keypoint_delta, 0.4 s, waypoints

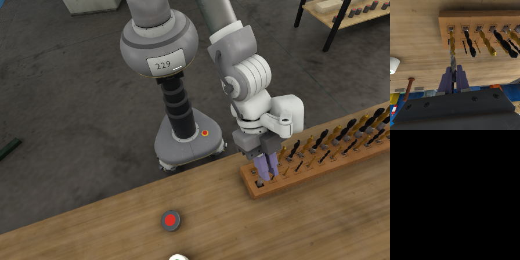R 110 458 188, 23 86 -45, 89 0 46, 13. Camera 603, -10 82 56, 99 12 0

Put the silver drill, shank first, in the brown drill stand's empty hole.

R501528500510499505488499494
